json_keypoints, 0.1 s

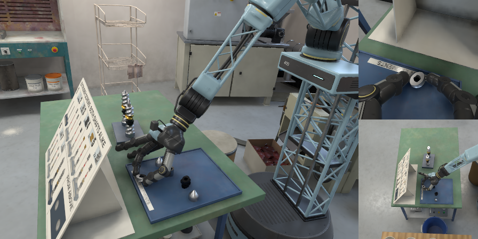R 881 326 30, 64 32 -70, 45 -89 1, 32, tips 0 -29 176, 30 125 157, 0 26 178, -30 121 160. Camera 948 927 532, -24 -86 -46, -97 24 6
{"arm": {"points": [804.0, 287.6, 114.1, 869.0, 348.9, 29.8, 892.3, 302.5, 30.1], "thumb": [0.0, -29.3, 175.7], "index": [30.3, 124.6, 157.1], "middle": [0.0, 25.9, 178.4], "ring": [-30.3, 121.1, 160.2]}}

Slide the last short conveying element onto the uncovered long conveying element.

{"arm": {"points": [803.9, 288.1, 112.0, 873.1, 341.1, 27.8, 888.1, 311.1, 28.0], "thumb": [0.0, -24.3, 175.7], "index": [30.3, 124.7, 157.3], "middle": [0.0, 22.3, 178.4], "ring": [-30.3, 124.8, 156.6]}}
